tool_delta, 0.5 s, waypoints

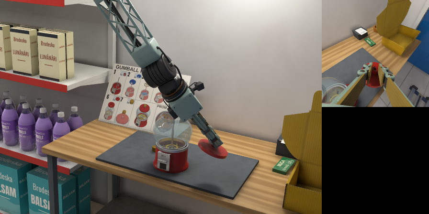R 215 601 1386, 61 76 22, 21 11 -97, 23. Camera 789, 1 33 94, 100 -4 0

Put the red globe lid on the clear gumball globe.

R509384363440521530477
